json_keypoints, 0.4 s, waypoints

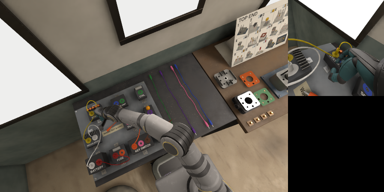R 593 315 61, -12 35 -93, 95 32 0, 10, tips 14 23 90, 14 55 92, 6 36 62. Base. Camera 282 130 901, 35 -11 -93, -45 -89 -6
{"arm": {"points": [606.9, 272.3, 172.7, 578.8, 309.9, 61.3, 607.0, 319.4, 61.3], "thumb": [14.2, 23.4, 90.0], "index": [14.4, 55.2, 92.1], "middle": [5.7, 36.2, 61.8]}, "base": [0.0, 0.0, 0.000]}

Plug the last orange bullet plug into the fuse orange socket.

{"arm": {"points": [557.8, 257.9, 156.1, 527.3, 294.7, 45.0, 555.1, 305.3, 44.9], "index": [14.0, 55.2, 92.1], "middle": [5.7, 36.3, 61.9]}, "base": [0.0, -0.1, 0.000]}
